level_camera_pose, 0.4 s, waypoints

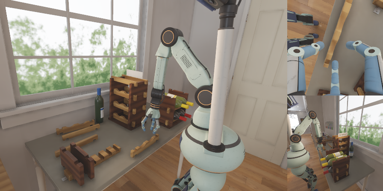R 82 541 958, -12 98 -17, -65 5 76, 58, tips 0 -37 147, 32 18 147, -32 18 147. Base. Camera 663, 2 30 95, 100 -7 0
R521635490488598483435505576058t500500500i500500500m500500500 B500500500

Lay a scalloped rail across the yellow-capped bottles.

R514643485485598485423498564057t500501500
